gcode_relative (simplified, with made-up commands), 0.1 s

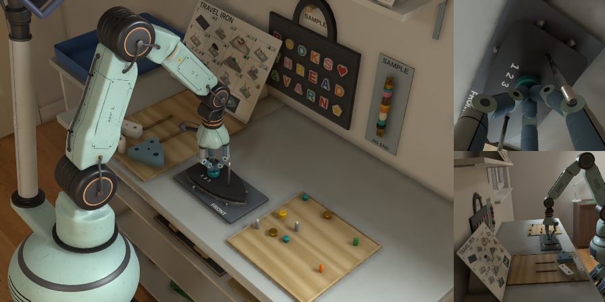R 361 -17 78, 0 0 -100, 100 0 0, 0, tips 0 -8 147, 7 4 148, -7 4 148. Base. Camera -560 -1107 1261, 52 58 -62, 75 -66 0

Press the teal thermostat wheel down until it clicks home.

G91 G1 X-0.1 Y-0.1 Z-1.0 A-0.4 B0.3 C-0.5 S0.0
M100 (thumb) 0.0 1.5 0.2
M100 (index) -1.2 -1.1 0.3
M100 (middle) 0.4 -1.0 0.3
